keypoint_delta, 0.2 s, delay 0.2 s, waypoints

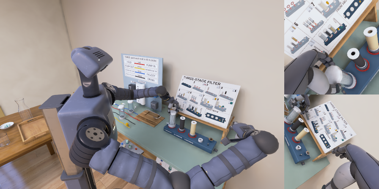R 426 482 516, 25 91 34, 12 -38 92, 96, tips 15 -12 123, 21 106 124, 4 106 125, -13 107 122, -28 104 102. L 216 573 921, -1 100 0, -89 0 -47, 47, tips 16 -15 124, 24 -76 125, 6 -78 125, -10 -40 65, -21 -39 60. Base. Camera 742, -1 41 91, 100 3 0

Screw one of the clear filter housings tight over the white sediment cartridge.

R499500501500500498503501498 L500501500511499547489500456t502465490i499519496m499519494r500500496l501499495 B499500500
